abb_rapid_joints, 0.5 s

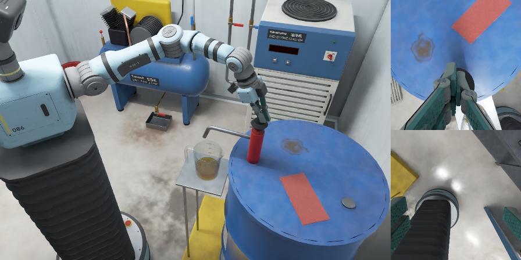R joints 70 0 45 0 -115 0, 552 -214 1126, 0 0 -100, 0 -100 0, 120. L joints -11 107 63 101 -64 5, 357 687 1232, 30 31 -90, 50 -86 -13, 0. Torso joints 488. Camera 952 134 1943, -64 32 -70, 46 89 -1
T_ROB_R: MoveAbsJ [69.8,0.0,45.2,0.0,-115.0,0.0], vmax, fine, tool0;
T_ROB_R: g_MoveTo 120.0;
T_ROB_L: MoveAbsJ [-10.8,107.5,63.2,101.0,-64.4,5.3], vmax, fine, tool0;
T_ROB_L: g_MoveTo 0.0;
Set_torso [487.6];

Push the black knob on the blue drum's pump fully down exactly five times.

T_ROB_R: MoveAbsJ [69.9,-0.1,45.0,0.0,-115.0,0.0], vmax, fine, tool0;
T_ROB_L: MoveAbsJ [-14.1,117.1,53.6,114.4,-69.7,-2.5], vmax, fine, tool0;
T_ROB_L: g_MoveTo 30.0;
